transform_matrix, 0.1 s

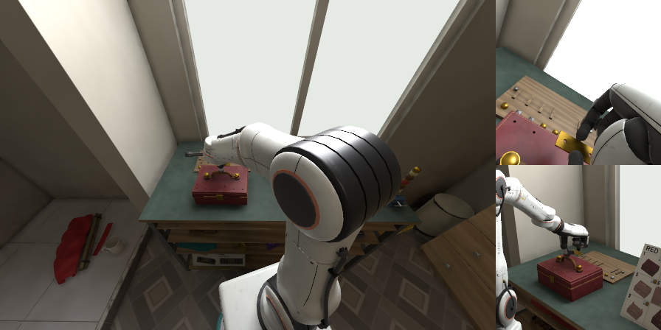R 644 65 152, 20 -1 -98, 91 -36 19, 8, tips 25 45 155, 26 86 156, 9 64 89, -14 60 80, -31 59 73. Base. Camera 21 132 709, 70 -22 -67, -30 -95 0
matrix: 0.357 0.913 0.195 0.644 0.932 -0.362 -0.012 0.065 0.059 0.187 -0.981 0.152; gripper: 0.008; thumb: 0.025 0.045 0.155; index: 0.026 0.086 0.156; middle: 0.009 0.064 0.089; ring: -0.014 0.060 0.080; little: -0.031 0.059 0.073
base: 0.000 0.000 0.000

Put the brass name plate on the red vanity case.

matrix: 0.340 0.916 0.211 0.596 0.939 -0.345 -0.015 0.086 0.060 0.203 -0.977 0.162; gripper: 0.000; thumb: 0.025 0.054 0.151; index: 0.027 0.077 0.152; middle: 0.009 0.063 0.090; ring: -0.014 0.060 0.079; little: -0.030 0.059 0.073
